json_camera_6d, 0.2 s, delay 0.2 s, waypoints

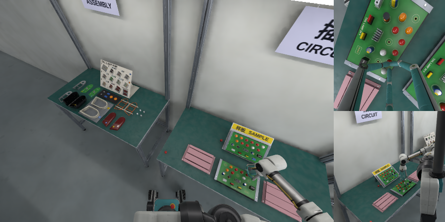R 593 457 981, 0 59 81, 47 -71 52, 7, tips 0 -4 200, 4 4 200, -16 10 199. Base. Camera 1881, -1 -59 -81
{"arm": {"position": [0.593, 0.457, 0.981], "rotation": [-0.882, -0.383, 0.275, 0.471, -0.713, 0.519], "gripper": 0.007, "thumb": [0.000, -0.004, 0.200], "index": [0.004, 0.004, 0.200], "middle": [-0.016, 0.010, 0.199]}, "base": [0.000, 0.000, 0.000]}

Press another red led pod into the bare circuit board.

{"arm": {"position": [0.594, 0.462, 0.989], "rotation": [-0.882, -0.381, 0.277, 0.471, -0.715, 0.516], "gripper": 0.000, "thumb": [0.000, -0.003, 0.199], "index": [0.002, 0.001, 0.199], "middle": [-0.014, 0.008, 0.199]}, "base": [0.000, 0.000, 0.000]}
